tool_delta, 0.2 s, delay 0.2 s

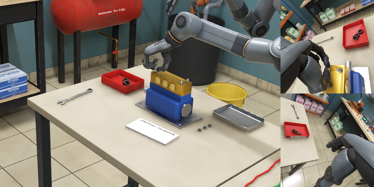R 208 524 1915, 0 100 0, -100 0 3, 96, tips 17 -13 122, 29 106 123, 6 107 125, -18 107 121. L 87 644 1557, 1 100 0, 97 -1 -24, 1, tips 16 -33 107, 25 -56 108, 6 -44 72, -13 -40 64. Base. Camera 787, 2 43 90, 100 -5 0

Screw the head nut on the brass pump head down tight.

R500501500 L500498501499500591499t505483491i499517489m500500495r500500495 B500500500
